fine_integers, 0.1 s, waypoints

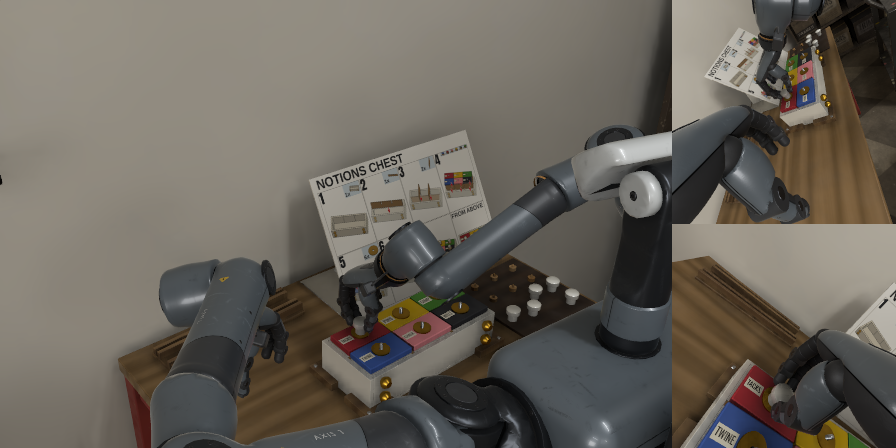R 551 6 118, 0 0 -100, 100 10 0, 19, tips 13 29 123, 25 63 124, 6 66 125, -13 41 58. L 438 260 209, 1 0 -100, -52 85 0, 66, tips 17 -6 124, 27 -88 125, 6 -88 125, -13 -40 67. Base. Camera -333 623 936, 73 -47 -50, -54 -84 0
55123,623,11840,-21110,-23235,-34,1882,1256,2886,12324,2495,6281,12443,560,6554,12468,-1340,4143,5767,43791,26031,20932,-8503,30174,-30,6553,1664,-565,12377,2729,-8776,12504,560,-8760,12453,-1311,-4029,6652,0,0,0

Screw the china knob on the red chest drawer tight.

55221,530,11771,-23334,-21005,-34,440,2203,5884,11128,2406,4907,11961,560,5135,11860,-1328,4148,5751,43804,26093,20911,-8504,30180,-27,6579,1682,-574,12376,2779,-8845,12500,560,-8759,12455,-1317,-4028,6663,1,0,4
